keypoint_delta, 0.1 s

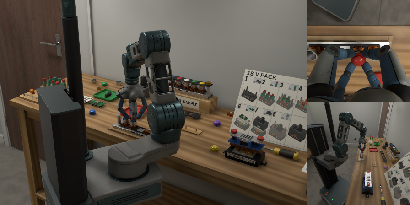R -96 789 1663, 0 100 0, -19 0 98, 30, tips 0 -25 157, 24 0 157, 0 24 158, -25 0 157. Base. Camera 875, 0 40 92, 100 0 0

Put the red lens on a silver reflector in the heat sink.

R499502501497499514503499486t500508497i487500495m500486494r513500495 B500500500
